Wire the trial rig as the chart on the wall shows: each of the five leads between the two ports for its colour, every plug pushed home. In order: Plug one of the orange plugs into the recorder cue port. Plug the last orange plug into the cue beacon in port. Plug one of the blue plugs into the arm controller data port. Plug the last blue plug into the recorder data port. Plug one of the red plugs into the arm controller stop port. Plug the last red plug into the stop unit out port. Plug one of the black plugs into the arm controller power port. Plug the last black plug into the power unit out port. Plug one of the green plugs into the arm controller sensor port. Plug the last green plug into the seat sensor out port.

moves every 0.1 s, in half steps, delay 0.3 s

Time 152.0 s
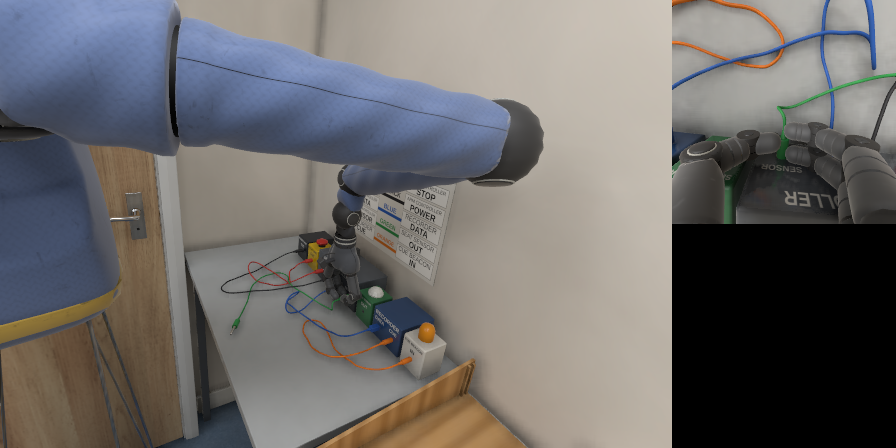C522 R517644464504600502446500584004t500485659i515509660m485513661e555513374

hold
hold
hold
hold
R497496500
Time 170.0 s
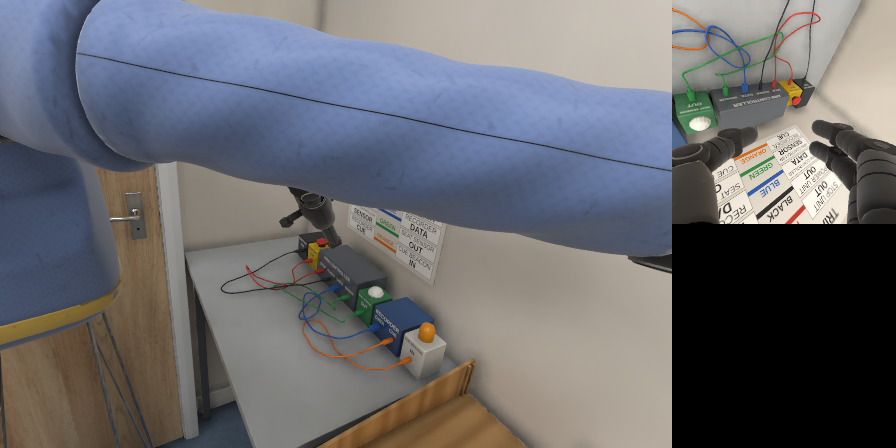C522 R498583456512563577444440558069t500454675i515545676m485546676e561510307

hold
hold
hold
hold
hold
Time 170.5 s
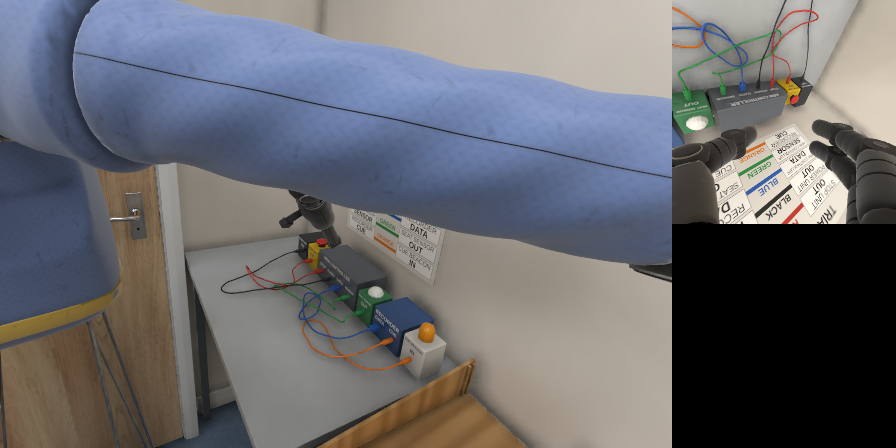C522 R499583456512562578444440557070t500453675i515545676m485545676e561511306

hold
hold
hold
hold
hold
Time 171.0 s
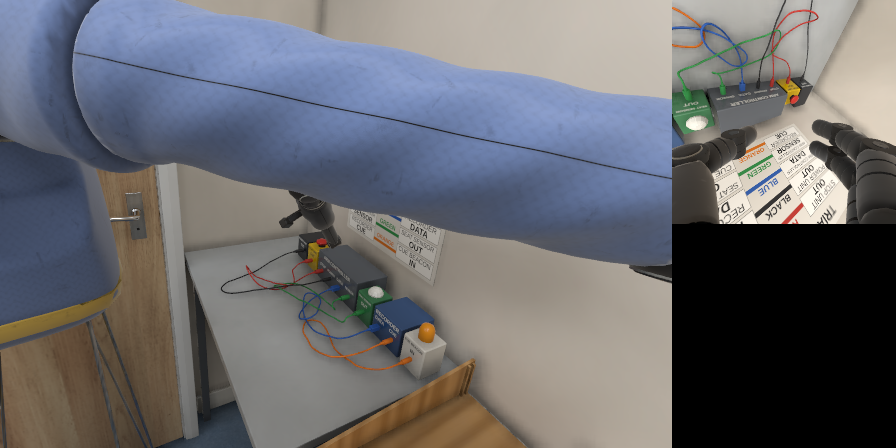C522 R499583456512562578444440557070t500453675i515545676m485545676e561511306

hold
hold
hold
hold
hold
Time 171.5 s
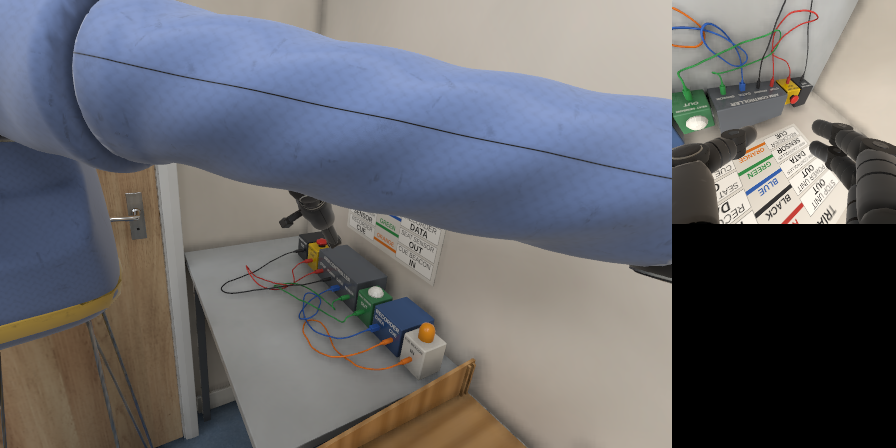C522 R499583456512562578444440557070t500453675i515545676m485545676e561511306

done
